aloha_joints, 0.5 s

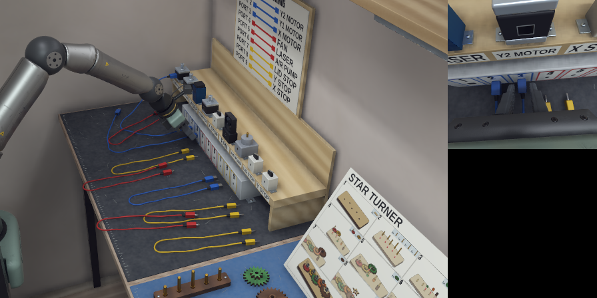R joints 60 41 -9 86 -17 20 35, 293 -665 40, 5 -58 -81, -100 -8 0, 26. Torso joints 435. Camera -1267 -195 1025, 79 -30 -54, -33 -94 4
[1.043, 0.714, -0.156, 1.503, -0.297, 0.356, 0.609, 0.23, 0.435]

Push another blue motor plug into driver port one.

[1.071, 0.638, -0.146, 1.576, -0.294, 0.351, 0.575, 0.23, 0.435]
